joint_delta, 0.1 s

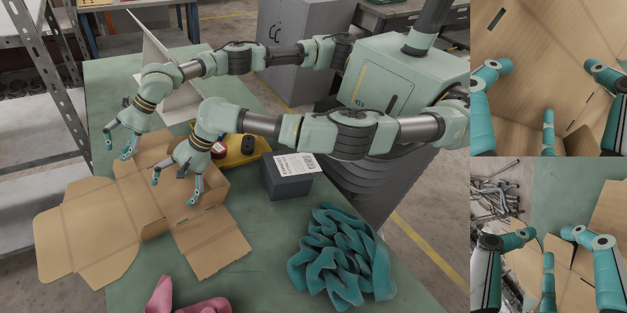R joints 89 23 -82 40 -125 66 24, 813 -273 904, 63 4 -78, -72 39 -57, 40, tips 0 -28 147, 24 14 146, -24 14 146. L joints 97 -8 -102 42 -114 76 17, 707 -82 892, 44 -12 -89, 86 -23 46, 105, tips 0 60 147, 52 -30 147, -52 -30 147. Torso joints 251. Base. Camera 809 388 1460, -36 -61 -71, -87 49 3

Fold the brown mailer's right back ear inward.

R488500506494505487496499i500500500m500500500 L485501495505494487511514t500500500i503486499m499485499 B500500500
